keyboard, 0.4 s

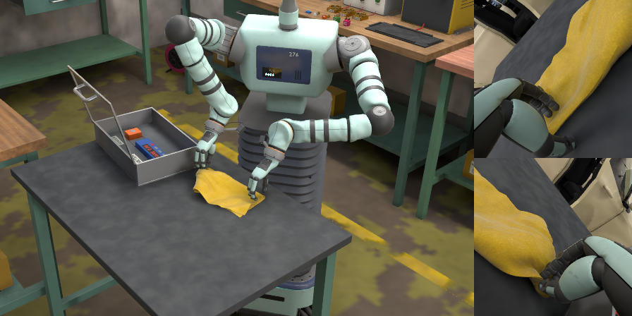R -94 1006 1683, -6 99 -8, -61 -11 -79, 0, tips 13 33 104, 19 44 105, 3 43 104. L 77 1032 1575, -1 100 -2, 63 2 77, 40, tips 13 -13 104, 18 -65 105, 3 -66 105. Base. Camera 1865, 0 50 87, 100 -1 0

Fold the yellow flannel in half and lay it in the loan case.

L> a1 f1 s2 x6 thumb 0 -5 0 index 0 5 0 middle 0 4 -1
